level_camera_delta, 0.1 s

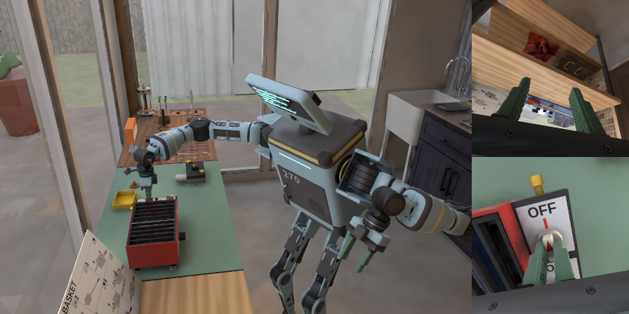R -401 908 1411, -1 100 0, -14 0 99, 11. L 334 752 820, -45 86 -23, 46 0 -89, 54. Base. Camera 1840, 0 45 90, 100 0 0

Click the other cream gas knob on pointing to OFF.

R501514500500500499489 L498500500500500500500 B500500500
